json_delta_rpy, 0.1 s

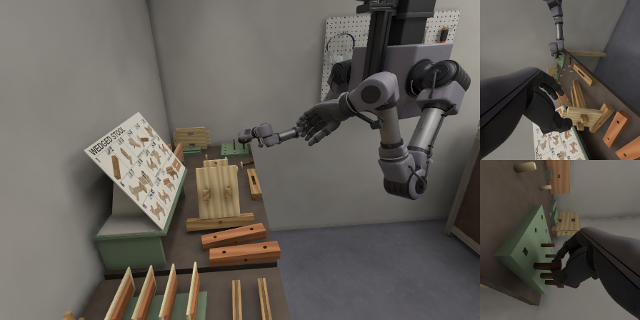R 410 -638 877, -16 -76 -63, 91 -37 21, 5, tips 14 31 124, 21 59 125, 5 44 66, -12 41 59, -27 38 54. L 479 152 1149, 67 -22 -71, 34 94 3, 50, tips 15 -14 124, 23 -79 125, 5 -79 125, -14 -79 121, -35 -80 109. Base. Camera 922 779 1416, -29 -87 -40, -94 34 -5

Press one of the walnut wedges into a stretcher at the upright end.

{"right": {"position": {"x": 0.4, "y": -0.1, "z": 4.2}, "grip": 0.00}}
